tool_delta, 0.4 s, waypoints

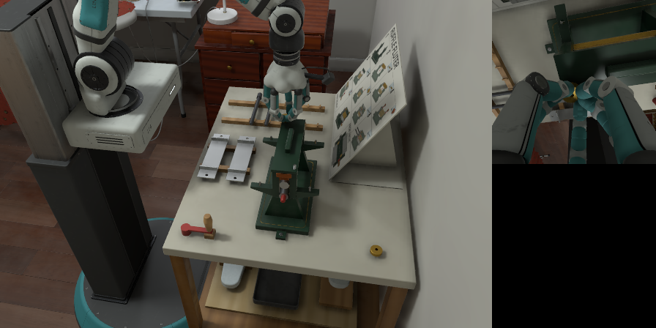R 69 637 886, 0 100 0, -97 0 -26, 13, tips 0 -13 144, 13 -1 143, 8 10 145, -2 17 145, -12 -15 145. Base. Camera 835, -3 67 74, 100 5 0

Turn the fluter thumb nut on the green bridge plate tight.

R500500500499499501487t500512493i480502487m486482485r507476484l518519485 B501500500
